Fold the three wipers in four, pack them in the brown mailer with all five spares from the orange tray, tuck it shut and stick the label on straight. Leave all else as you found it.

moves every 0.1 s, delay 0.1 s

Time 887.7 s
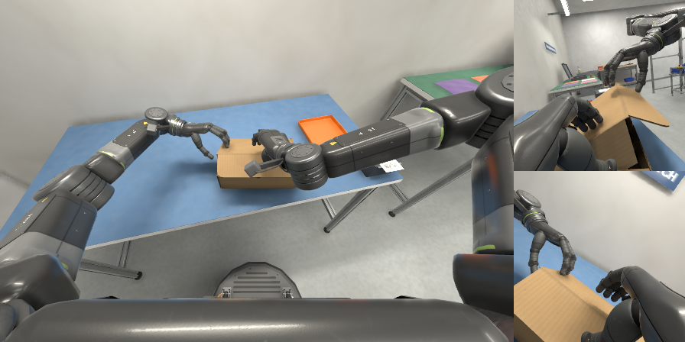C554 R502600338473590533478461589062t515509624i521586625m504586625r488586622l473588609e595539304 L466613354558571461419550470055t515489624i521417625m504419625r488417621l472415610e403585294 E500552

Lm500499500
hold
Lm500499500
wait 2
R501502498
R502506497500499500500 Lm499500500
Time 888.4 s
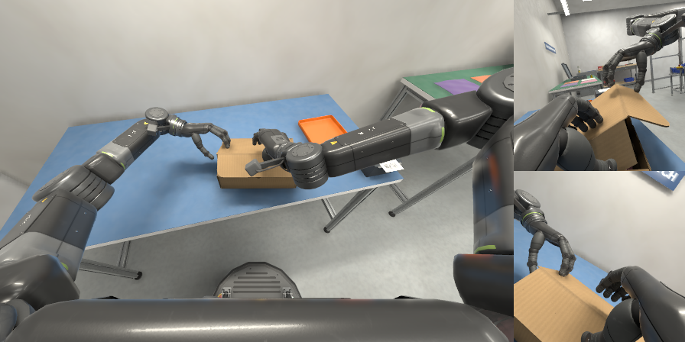C554 R503600338473590533478461589062t515509624i521586625m504586625r488586622l473588609e596539304 L467613354558571461419550470056t515489624i521417625m504418625r488417621l472415610e403585294 E500552

R502508498
R501508500
R500509502
R500509502
R500509503
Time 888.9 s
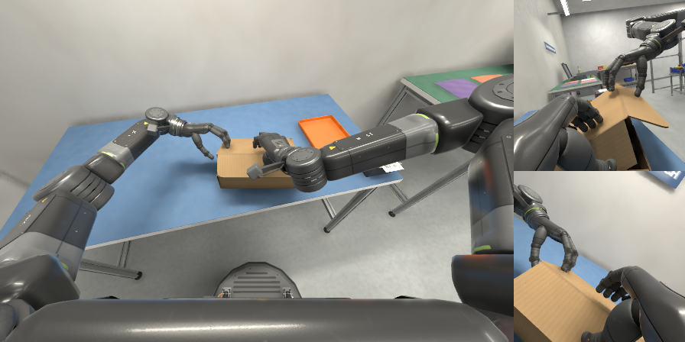C554 R503604339472590533477461589062t515509624i521586625m504586625r488586622l473588609e596542304 L467613354558571461419550470056t515489624i521417625m503418625r488417621l472415610e402585294 E500552

R501508504t500499500
R501507505 Lm501500500
R501506505i500499500m500499500r500499500l500499500
R501505504t500501500e498501501
R501505504501500500500t500502500i500498500
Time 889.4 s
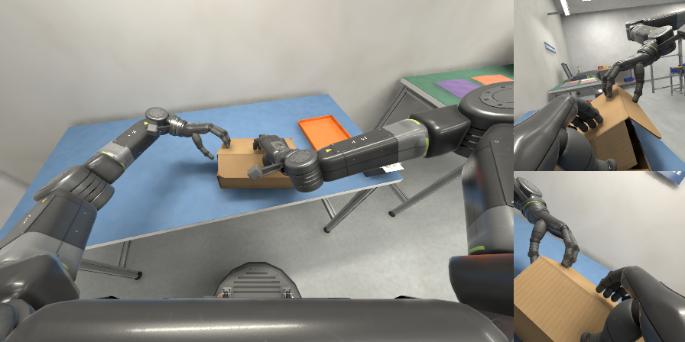C554 R503608341472590532477461589062t515508624i521586625m504586625r488586622l473588609e596545305 L467613354558571461419550470056t515489624i521417625m504418625r488417621l472415610e403585294 E500552

R501503503504501501500t499504500r500498500l500498500
R501503502507501502500t500512500i500495500m500497500r500496500l500496500
R502502501509501503500t501525497i499488499m500493499
R502502501510502503500t502534494i499484498m500491499r500496500l499496500
R502502501509502503500t500521496i500490499m500495499
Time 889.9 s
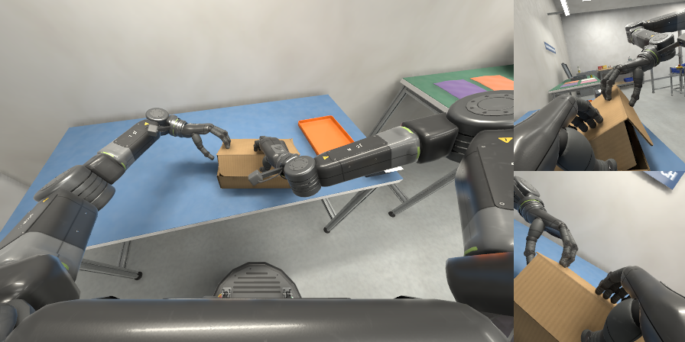C554 R503610343471587539479454586051t516515624i521580625m504582625r488582622l473583610e596549305 L467614354558571460419550470056t515489624i521417625m504418625r488417621l472415610e403585294 E500552

R502502501509502503500t499508498i500492499m500495500r500496500l500497500
R502502502508501503500t499498500i500498500m500499500r500499500l501500500e498510501
R502502502508501502500t500496501i499500500
R502501502507501502500t500497501i500502500m500503500r500502500l500501500
R502500501506502502500t499498500i500503500m500501500r500501500
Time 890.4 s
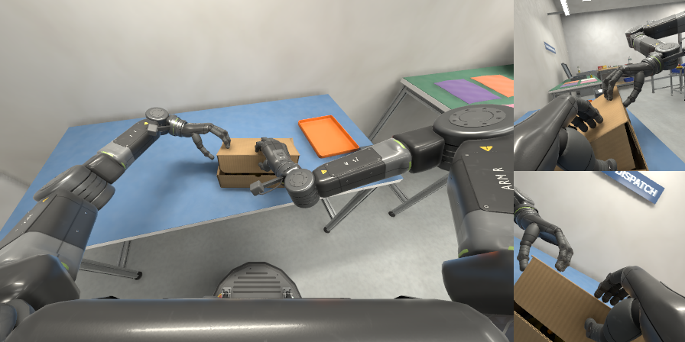C554 R504611344468580551483442580036t518524623i521574625m504576624r488578622l473581610e595555306 L467613354558571460419550470056t515489624i521417625m504418625r488417621l472415610e403585295 E500552

R502500501t499500500i500501500m500499500r500499500l500498500
Rl500497500
R501500501501500500500t498501500
Rt497502500
hold
Rt497503500
hold
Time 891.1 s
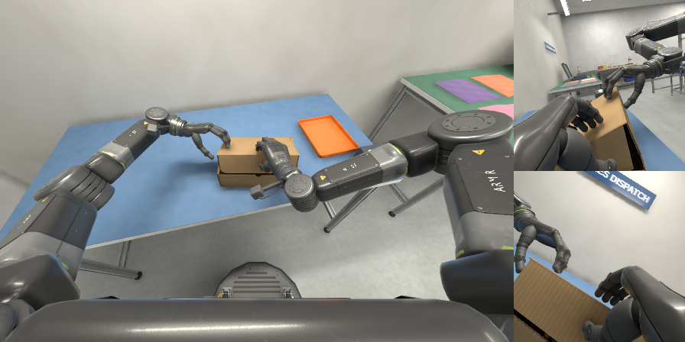C554 R504611344467577555485438577040t519521624i521577625m504576624r488578622l473578610e595557306 L467613354558571461419550470056t515489624i521417625m504418625r488417621l472415610e403585294 E500552

Rt496499501i500501501m500501501r500496500l499498500
R501500501t497502500i500498500m500500501r500494500l499496500
Rt498506499i500496500m500498500
R500500501t498508498i500495499r500498500
R500499501500501499500t499508499i500496500m500497500r500498499l500498500
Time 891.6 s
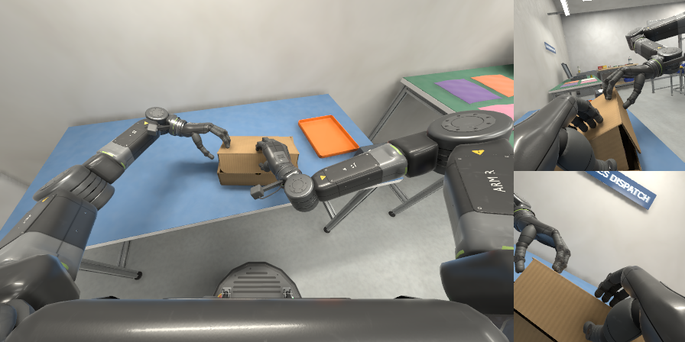C554 R504611344467577555485438577040t517521624i521576625m504576625r488574622l472575610e595558306 L467613354558571460419550470056t515489624i521417625m504418625r488417621l472415610e403585294 E500552

R499499501500501498500t499506499i500497500m500498500l500498500
R499498501
R499499501500500499500
hold
hold
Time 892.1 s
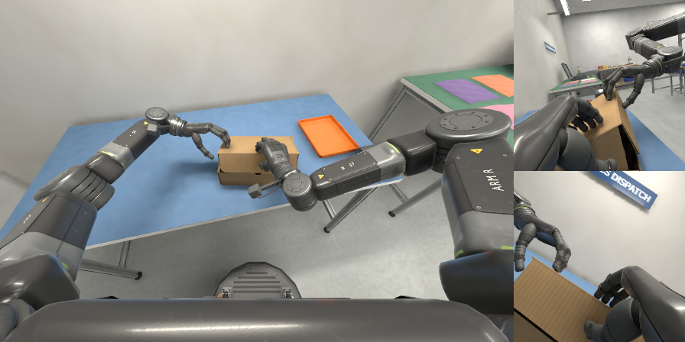C554 R504611344469577555484439577036t517523624i521573625m504574625r488572621l472573610e594557306 L467613354558571460419550470056t515489624i521417625m504418625r488417621l472415610e403585294 E500552

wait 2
L500495504503500502500
L500492509506500504500
L501490514508500506500
L501491516509500507500
L502490519510500508500
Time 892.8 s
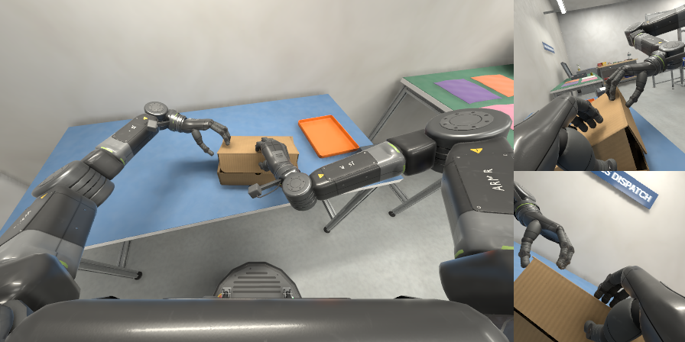C554 R503611344470578555484439578036t517523624i520573625m504574625r488572621l472573610e594557306 L467611357555576465416548473056t515489624i521417625m504418625r488417621l472415610e403582296 E500552

L503491520511500509500
L505494523512500509500
L506497525513500509500
L509500529513501510500
L512502533513500510500
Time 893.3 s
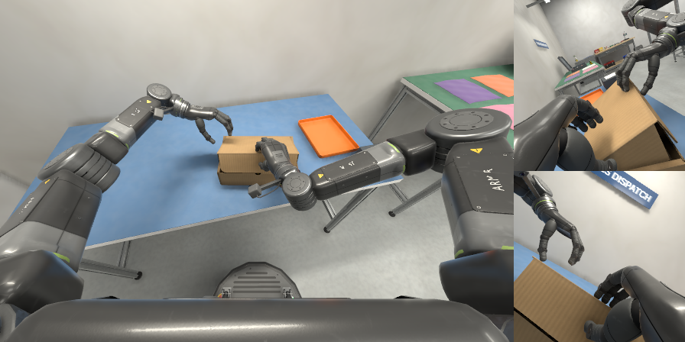C554 R503611344470578555484439578036t517523624i520573625m504574625r488572621l472573610e594557306 L468609369543588480410540482056t515489624i521417625m504418625r488417621l472415610e409575302 E500552

L516506536513500510500
L518508537514500510500
L521510532514500511500
L524511526514500511500
L527512518514500511500
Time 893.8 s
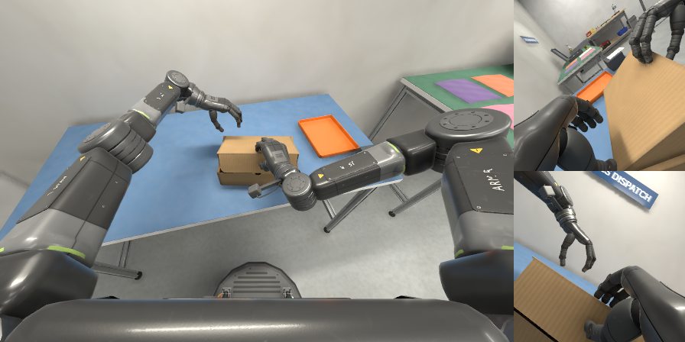C554 R503611344470578555484439578036t517523624i520573625m504574625r488572621l472573610e594557306 L474612386527596500404527490056t515489624i521417625m504418625r488417621l472415610e430567311 E500552

L530512511515500511500
L533514507516500511500
L535515505515500511500
L533516505513501509500
L529517503510501507500
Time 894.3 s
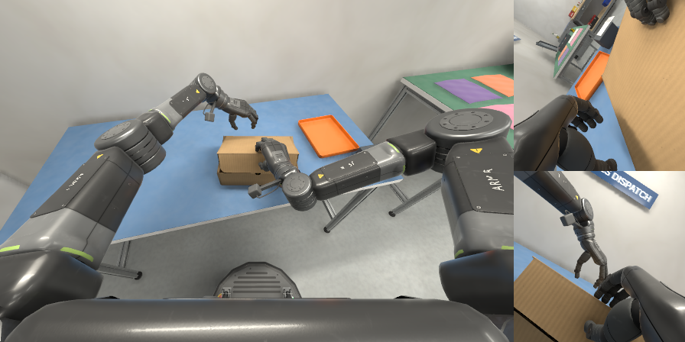C554 R503611344470578555484439578036t517523624i520573625m504574625r488572621l472573610e594557306 L489619394508597524401510494056t515489624i521417625m504418625r488417621l472415610e435568312 E500552

L520517502506500504500
L514517500
L509518497
L507517494501500500500
L504511495
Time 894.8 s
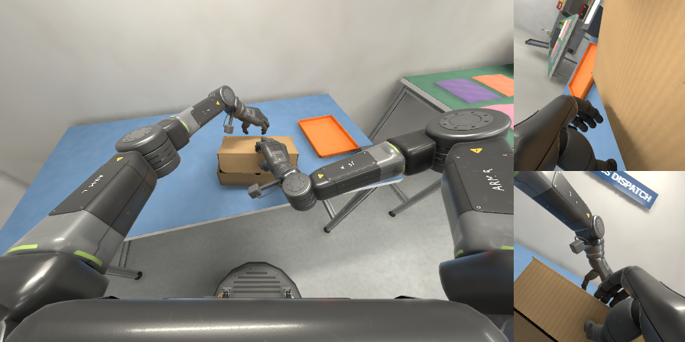C554 R503611344470578555484439578036t517523624i521573625m504574625r488572621l472573610e594557306 L498628395502594533400503495056t515489624i521417625m504418625r488417621l472415610e443572312 E500552

hold
hold
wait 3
L498499499
hold
L498499499
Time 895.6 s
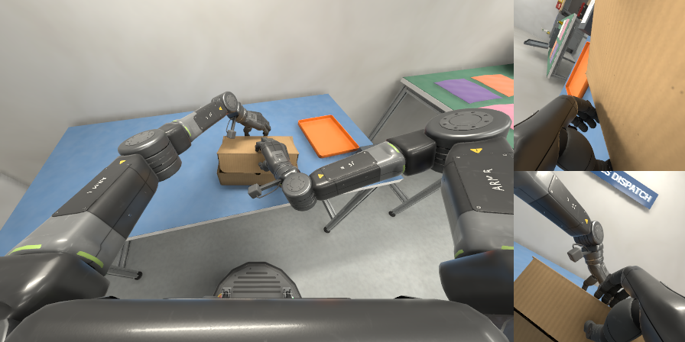C554 R503611344470578555484439578036t517523624i521573625m504574625r488572621l472573610e594557306 L499631394501594534400503496056t515489624i521417625m504418625r488417621l472415610e442573311 E500552

hold
hold
L500499498
L500499496
L499499494
L499499493
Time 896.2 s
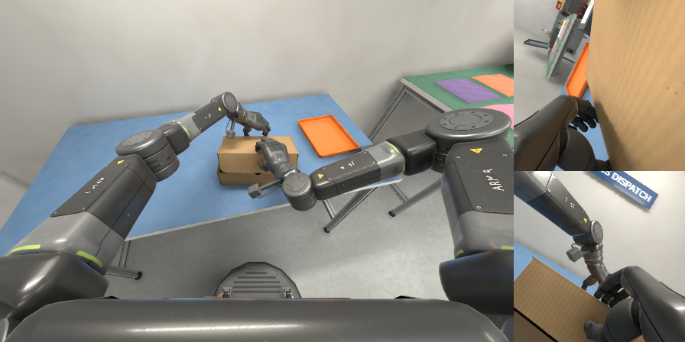C554 R503611344469578555484439578036t517523624i521573625m504574625r488572621l472573610e594557306 L499631394501594534400503495056t515489624i521417625m504418625r488417621l472415610e441574311 E500552

L499499493
L500499492i501501500
L500499491t502500500i502501500
L500499491
L500500492t503500500
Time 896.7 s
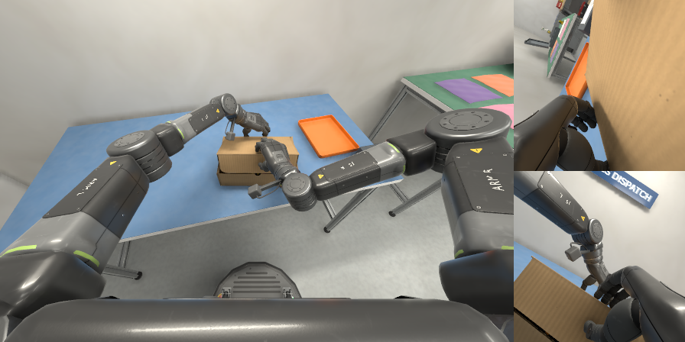C554 R503611344469578555484439578035t517523624i521572625m504573625r488571621l472573610e594557306 L499631392501594534400503495056t513488624i519417625m504418625r488417621l472415610e437574310 E500552

hold
Lt504501501i503501501
hold
Li504502501
Lt505500500i504502500
R500499502 L501501494t503496500i502501500m500501500
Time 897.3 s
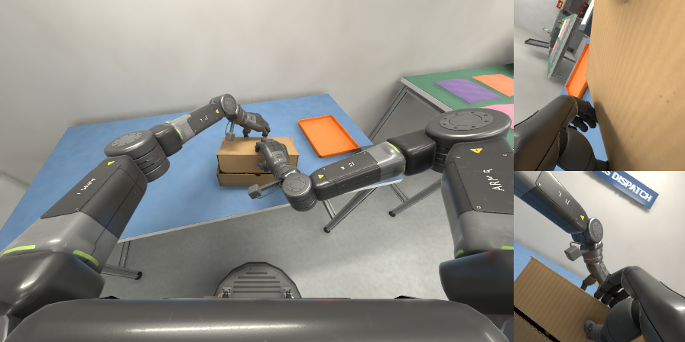C554 R503611344469578555484439578035t517523624i521572625m504573625r488571621l472573610e594557306 L499631391501594534400503494057t514490625i520417626m504418625r488417621l472415610e435574310 E500552

R500500504 Lt502488498i501505499m500503499
R500500505 L500501493t502481497i501509499m500505499
R500500504 Lt502487498i501508499m500503499
R500499503 L500501494t502498500i502504500m499500500
Lt501505501i502501500
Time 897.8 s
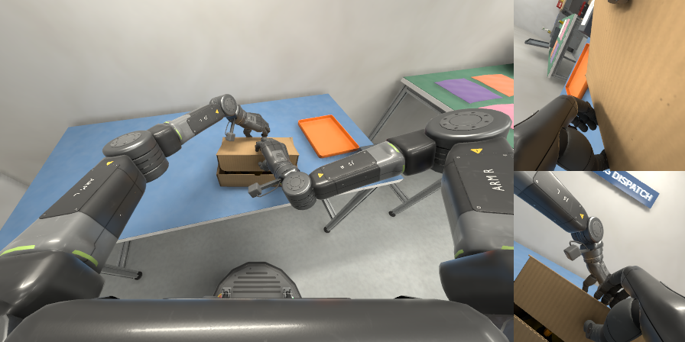C554 R503611345469578555484439578035t518523624i521572625m504573625r488571621l472573610e594557306 L499631391501594534400503494038t514475622i519421625m504422624r488417621l472415610e435574310 E500552

Lt501507502i502500501m500498501
R500499502 Lt502507501i502499500
Lt502507501i502499500m500498500
R500500501 Lt502506500
R500502500503500500500 Li502499500
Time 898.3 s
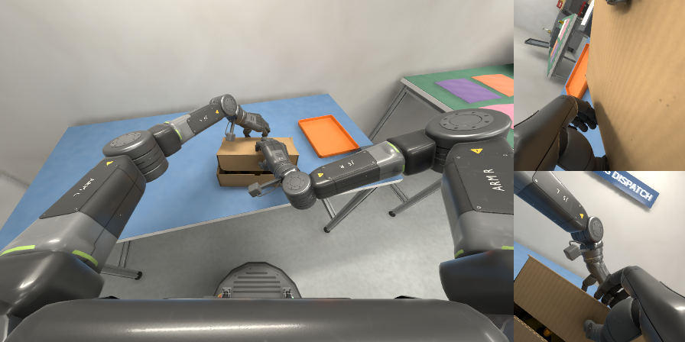C554 R503611345469578555484439578035t518523624i521572625m504573625r488571621l472573610e594557306 L499631391501594534400503494048t513482624i519420625m504419625r488417621l472415610e435574310 E500552

R500505499504500500500 Lt502504500
R499506498505500500500
R499506498505501500500
R500507498505501500500
R500506498505500500500
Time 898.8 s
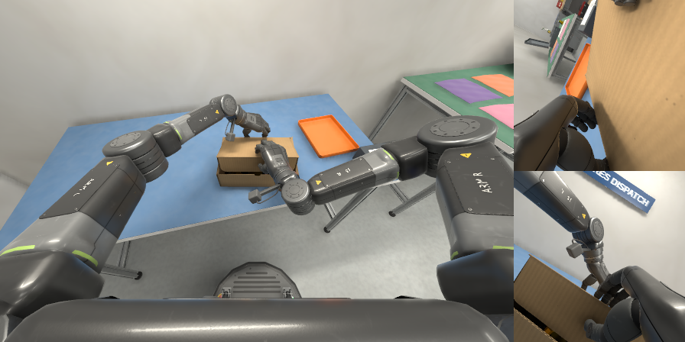C554 R503613344469574559484435574034t517524624i521572625m504573625r488571621l472573610e593561306 L499631391501594534400503494051t513485624i518419625m504419625r488417621l472415610e435574310 E500552

R500506499504500500500 Lt503503500
R500505499504500500500t498503500e495505501
R500505499503500499500t499501500i500499500 L500501496
R500504498501500498500t500499500i500501500
R500503497499501498500m500501500r500501500l500501500 L500501497
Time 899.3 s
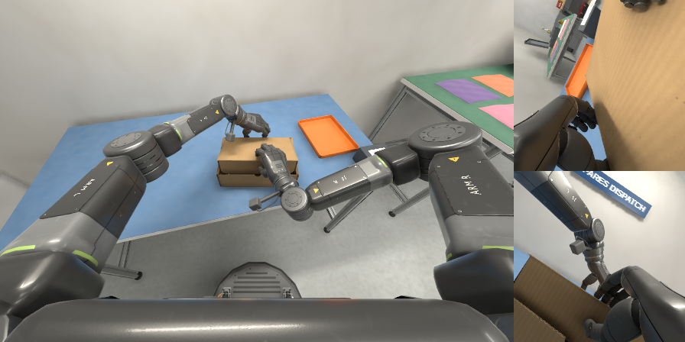C554 R503616343469571563484431570034t518524624i521573625m504573625r488571621l472573610e592564306 L499631391501594534400503494052t513486624i519419625m504419625r488417621l472415610e435574310 E500552

R500502497498501498500t499501500 L500501498t502501501
R500502497498500497500t499500500m500501500 L501501499
R501502497499500497500t499499500i500501500m500502500r500502500l500502500 L500501499i502499500
R501502497499500497500t498492500i500507500m500507500r500508500l500510500 L500501500
R501502496498500498500t497495500i500502500m500503500r500503500l500505500
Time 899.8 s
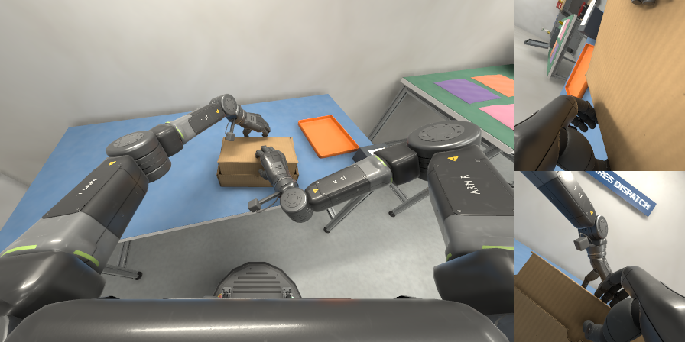C554 R504618342473574561481433572039t518522624i521576625m504576625r488573621l472575610e591564306 L499631391501594534400503495054t514487625i520419625m504419625r488417621l472415610e436574311 E500552

R500502496498500498500t497492500i500506500m500507500r500507500l500507500 L501500500
R500502495498500497500t498492500i500508499m500507500r500507500l500505500
R500504495498500497500m500507500l500505500 L500499500
R500504496498500498500i500504500m500505500l500503499 L500499500
R499504497498500498500 L500499500
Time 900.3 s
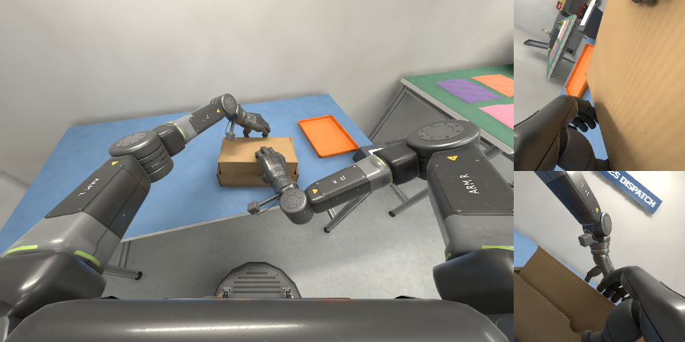C554 R504620340476577559479437574063t515510624i521588625m504587625r488584621l472586610e591564307 L499632392501594533400503495054t515487625i520418625m504419625r488417621l472415610e438574311 E500552

R499505496498500498500 L500499500t500501500m500499501
R499506497499500498500i501497500m501499500r500500501 L499499500i501499501
R500506496499500498500i501496500m501497500 L499499500m500499500
R500506497498500498500i501495500e496499502
R499506496i500494500m500497500 L500498500
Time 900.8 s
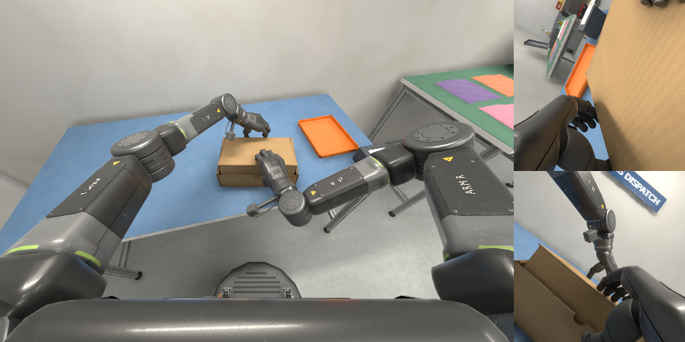C554 R504622339478579558477439575065t515509624i521589625m504589625r487585622l472587609e590565307 L499632392501594533400503495056t515488625i521417626m504417626r488417621l472415610e438574311 E500552

R499505497499500499500m500496500
R500505497499500498500i500494500 L500498500
R500505497i500494501
R500506497499500498500m499497500
R500506498499500499500
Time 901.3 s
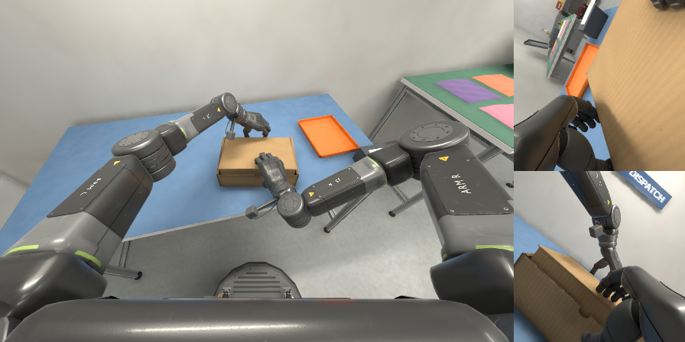C554 R504625338481581556476441577061t515509624i522585625m504585625r488585622l472587609e589565307 L499631393501594533400503495056t515488625i522417626m504417625r488417621l472415610e439574311 E500552

R500505498499500499500i499496500m500499500
R500505498499500499500m500501500
R500505498
R500506499499500499500
R500506499m500499500
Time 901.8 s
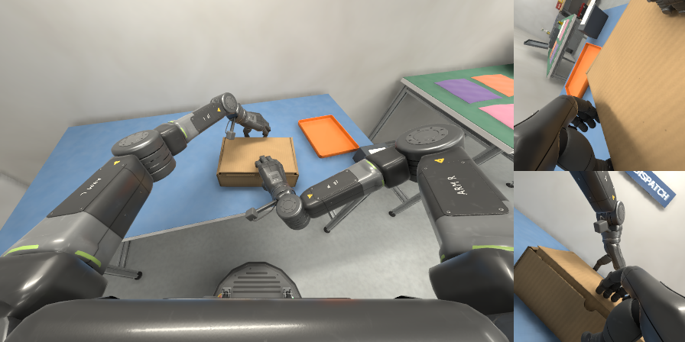C554 R505628337482582555475442578060t515509624i521583626m504585625r488585622l472587609e588567307 L499631393501594534400503496056t515488625i522417626m504417625r488417621l472415610e439574311 E500552

R499506499e496501501
R499505498i500498500
R499503499
R500504499
R500503499i500499499
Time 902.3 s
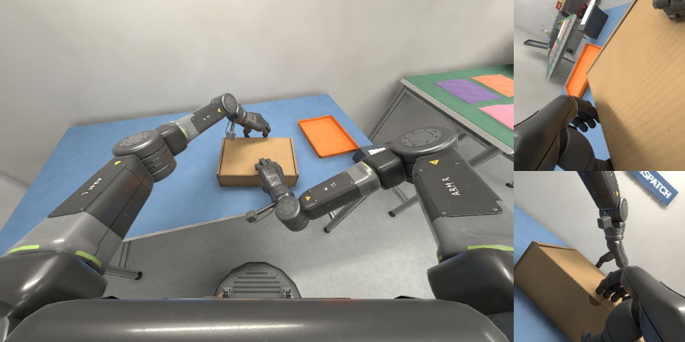C554 R504631337482582554474443578059t515509624i521583626m504584625r488585622l472587609e587568308 L499632393501594534400503496056t515488625i522417626m504417625r488417621l472415610e439574311 E500552

hold
Ri501500499
Ri501500500
hold
Ri500500501
R499498499i500500501 L499493500
R499494498 L499484502499499499500
R499490497 L499475503498498499500
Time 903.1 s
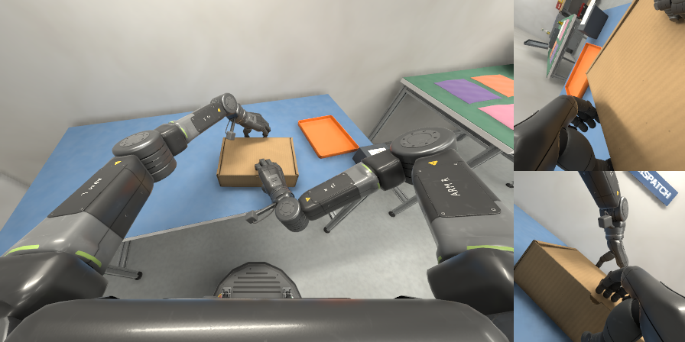C554 R504632337482582555474443578060t515509624i521583625m504585625r488585622l472587609e587569308 L499632393501594534400503496056t515488625i522417626m504417625r488417621l472415610e439574311 E500552

R500487496i500501500 L500471503497498499500
R500486495 L499472501496498499500
R501486495e501491501 L496476499495498498500
R502487495501500500500 L488480494495497498500
R502488494502500500500 L477482490495496497500
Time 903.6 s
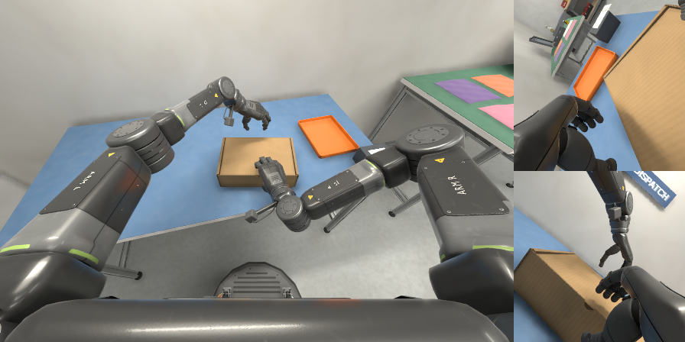C554 R505626336482582554474443578060t515509624i521584626m504584625r488585622l472587609e588566308 L499619394502596528400505492056t515488625i522417626m504417625r488417621l472415610e440567313 E500552

R503488493502501500500 L466484484494496497500
R504489492503501501500 L459486480493496497500
R505490492503501501500 L458489478492496497500
R506492491503500501500 L460493478493496497500
R507491492503500500500 L464498479493496497500
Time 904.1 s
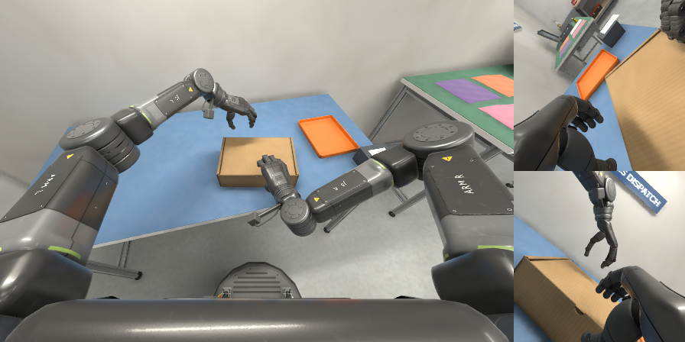C554 R507621333482580557476440576060t515509624i521584626m504584625r488585622l472587609e590565307 L483612386505598519402508485056t515488625i522417626m504417625r488417621l472415610e420565309 E500552

R509492492503501500500 L467500480494496497500
R510492492503501501500e511505494 L469502480494497498500
R511494492503501501500e514509491 L471503480495497498500
R511494492504501501500e515510491 L474504480495497498500
R511494493e514509490 L476505481495497498500
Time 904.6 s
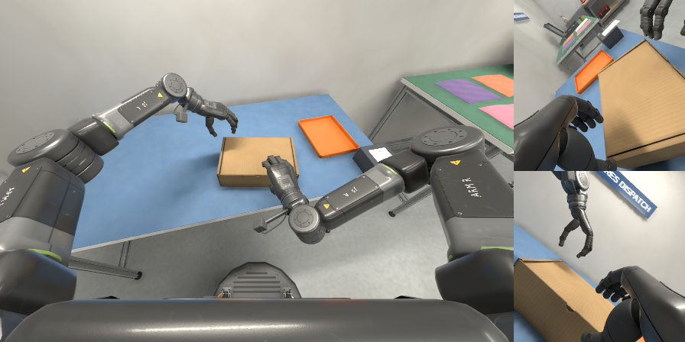C554 R511617329482577561477436573060t515509624i521584626m504584625r488585622l472587609e595566304 L467613376509599509403511478056t515488625i522417626m504417625r488417621l472415610e404567301 E500552

R510496494503500501500e514509490 L479506483496498499500
R509496495503500501500e513508490 L482506485497499499500
R507498496e509506493 L488504489498499499500
R504498497 L494501494
hold
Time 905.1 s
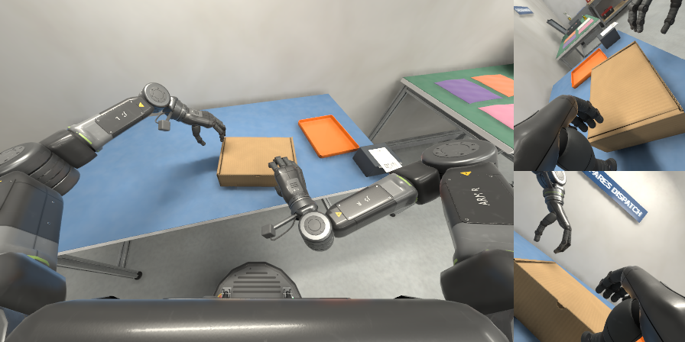C554 R516615327481573565478432570060t515509624i521584626m504584625r488585622l472587609e601570300 L457616369511599504404512474056t515488625i522417626m504417625r488417621l472415610e394568294 E500552

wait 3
L501499499
hold
L502499499
hold
hold
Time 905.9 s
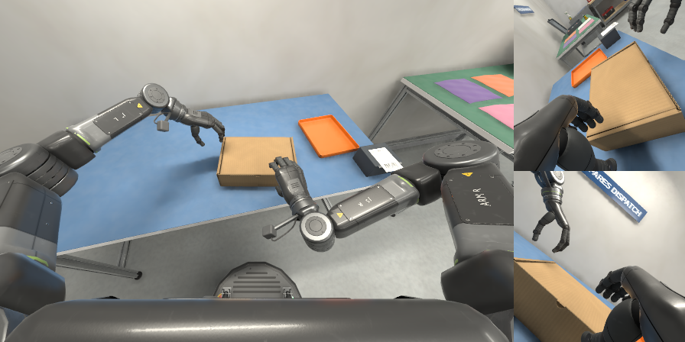C554 R516615327481573565478432570060t515509624i521584626m504584625r488585622l472587609e601570300 L457616368511599503404512473056t515488625i522417626m504417625r488417621l472415610e394568294 E500552

hold
Re501503498
Re508514490
Re514526481
Re516532475
Re514533473
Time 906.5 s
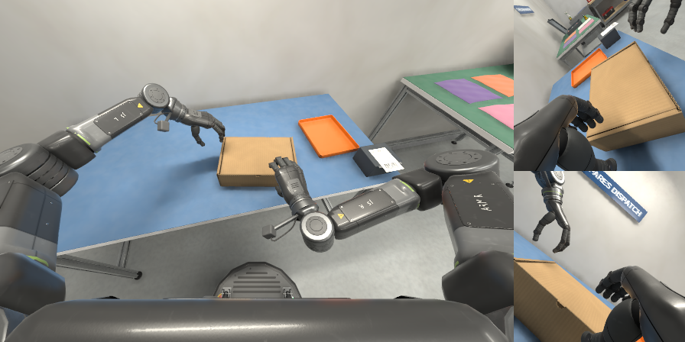C554 R516615327481574565478432570060t515509624i521584626m504584625r488585622l472587609e604575296 L457616368511599503404512473056t515488625i522417626m504417625r488417621l472415610e394568294 E500552

Re511532473
Re508532473
Re506531472
R500499499e504530472
Re501529471
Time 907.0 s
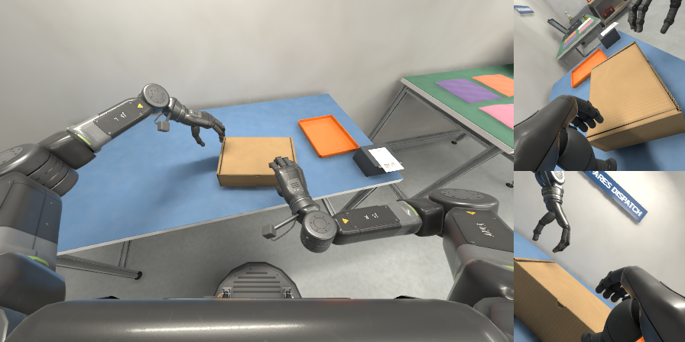C554 R516615327482574565478432570060t515509624i521584626m504584625r488585622l472587609e609591283 L457616368511599503404512473056t515488625i522417626m504417625r488417621l472415610e394568294 E500552

Re499529471
Re497528470
Re495528470
Re493527469
Re490527468
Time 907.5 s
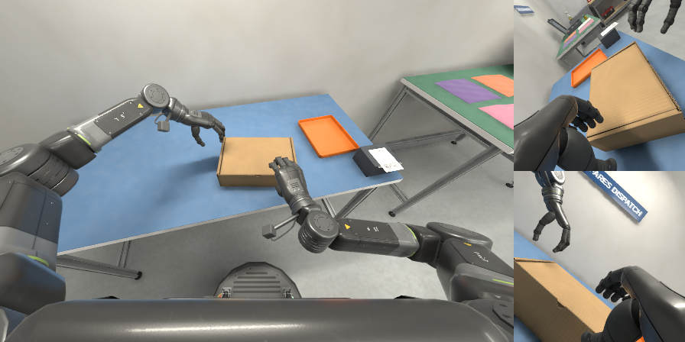C554 R516615327482574565478432570060t515509624i521584626m504584625r488585622l472587609e609605269 L457616368511599503404512473056t515488625i522417626m504417625r488417621l472415610e394568294 E500552

Re488526468
Re485526467
R500499499e482525466
Re479524465
Re477522466
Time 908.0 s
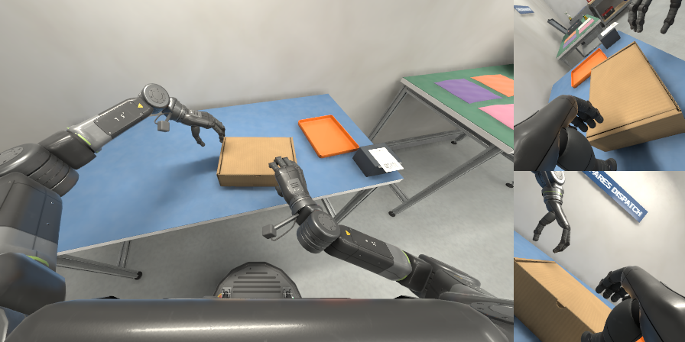C554 R516615327482574565478432570060t515509624i521584626m504584625r488585622l472587609e603618253 L457616368511599503404512473056t515488625i522417626m504417625r488417621l472415610e394568294 E500552

R500499499e474521466
Re471520466
Re468518466
Rt500501501l500499500e466515467
R506499499502500500500t500507501i500495500m500494500r500494500l500492500e478508471
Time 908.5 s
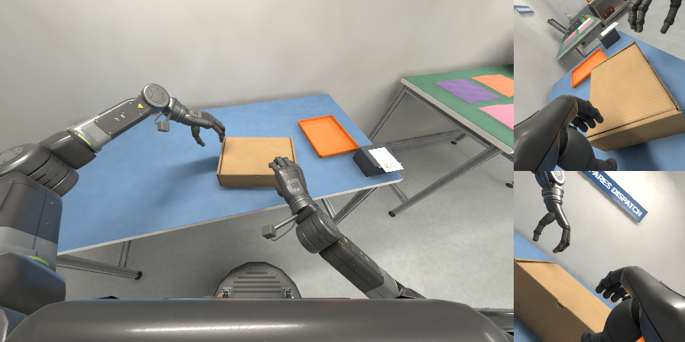C554 R516615327482574565478432570060t515509624i521584626m504584625r488585622l472587609e590628237 L457616368511599503404512473056t515488625i522417626m504417625r488417621l472415610e394568294 E500552

R514499499504501501500t500512500i500489500m500488500r500489500l500488500 L500499500
R523498498505501501500i500489500m500490500r500489499l500494500
R528498498506501502500t500511498i499494499m500497499r500494499l500497500
R531499498506501502500t500499500i500497500m500498500r500498500l500498500
R532500498507501502500t500502500i500496500m500498500
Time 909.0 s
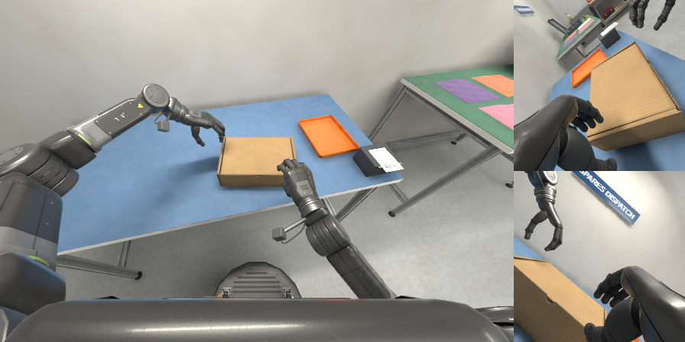C554 R522615327482570569479429567038t515520624i521574626m504573625r488574622l472577609e590628225 L457616369512599504404512473056t515488625i522417626m504417625r488417621l472415610e394568295 E500552

R535499498507501502500t501515497i500489498m500494499
R537499498507501501500t500500501i500501500m500500501
R539500498508501502500t500496501m500501501
R540500499508502502500i500506501
R542501499508502502500
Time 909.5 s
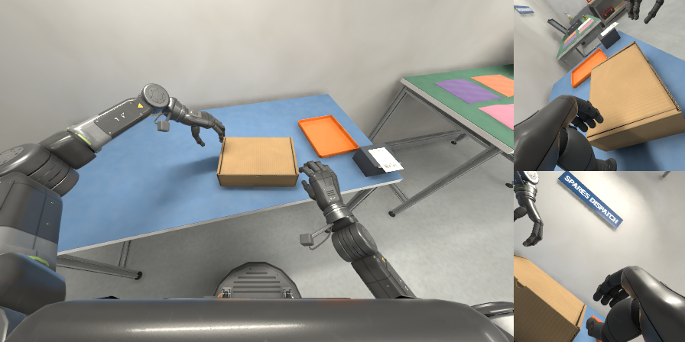C554 R540614326480560577483420558031t515525624i521571625m504571626r488573622l472575609e597621211 L457616369511599504404512473056t515488625i522417626m504417625r488417621l472415610e394568295 E500552

R543500499508502502500
R545501499509502502500
R546502500509502502500
R546503500508501502500
R546504500508501502500
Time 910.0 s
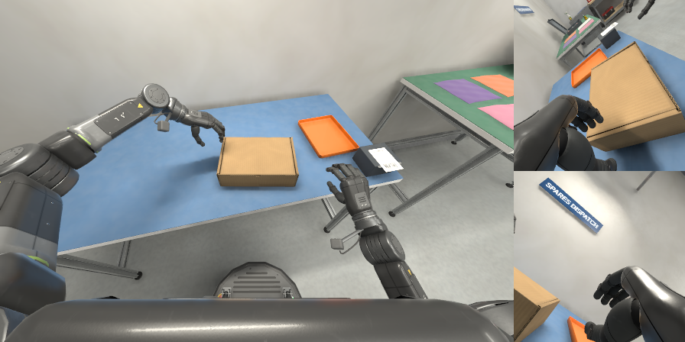C554 R560614326480549585487413547035t515522625i521572625m504572626r488573622l472575609e591619199 L457616369511599504404512473056t515488625i522417626m504417625r488417621l472415610e394568295 E500552

R547507500509502502500e483508500
R547509500509502502500e483510505
R546509500508502502500e489510510
R545509501508501502500e496508514
R545511502507501502500e501508517
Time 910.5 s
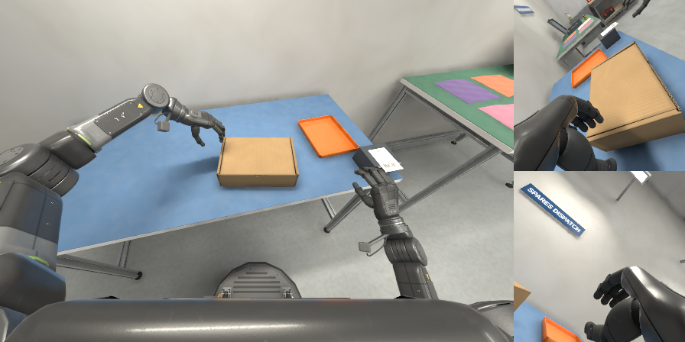C554 R585617326481534592491406533035t515522625i521572625m504572626r488573622l472575609e585622200 L457616369511599504404512473056t515488625i522417626m504417625r488417621l472415610e394569295 E500552

R545511503507501502500
R543510504506501502500
R541509506506501501500
R539509507505501501500
R538508507504501501500
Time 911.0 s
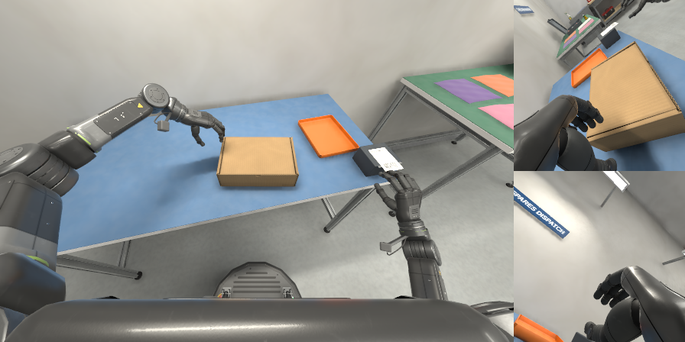C554 R606622328481522596495403522035t515522625i521572625m504572626r488573622l472575609e588625209 L457616369511599504404512473056t515488625i522417626m504417625r488417621l472415610e394568295 E500552

R536507507504501501500
R533507507503501501500
R530507506503501501500
R529506506
R526506505502501500500
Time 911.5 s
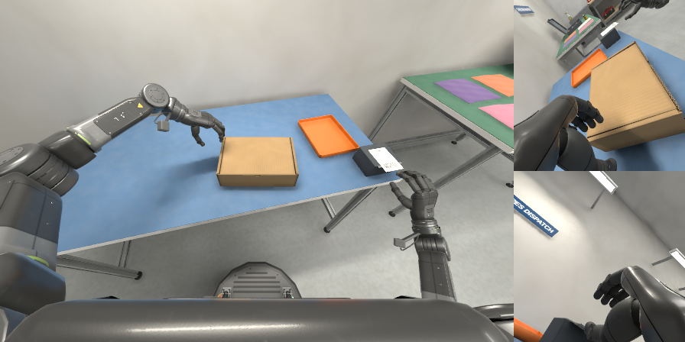C554 R624626331481515597497401515035t515522625i521572625m504572626r488573622l472575609e595624221 L457616369511599504404512473056t515488625i522417626m504417625r488417621l472415610e394568294 E500552

R523505505502501500500
R515504503
R508501502
R501499500500500500500
hold
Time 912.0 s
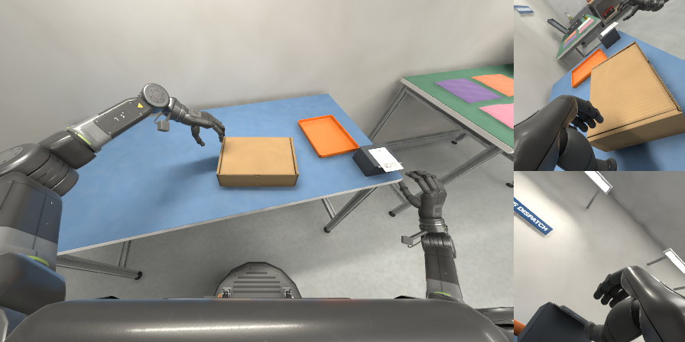C554 R633629333482513598497401512035t515522625i521572625m504572626r488573622l472575609e599623230 L457616369511599503404512473056t515488625i522417626m504417625r488417621l472415610e394568294 E500552

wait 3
R499499500
hold
R498499500
hold
hold
